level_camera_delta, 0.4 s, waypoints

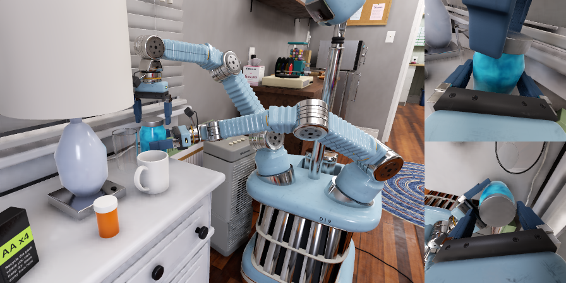R -189 218 806, 0 100 0, -99 0 14, 90. L -194 291 805, -96 10 -25, -25 0 97, 94. Camera 1014, 1 34 94, 100 -2 0

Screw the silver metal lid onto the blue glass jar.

R505453503497500507503 L551494512500500500500
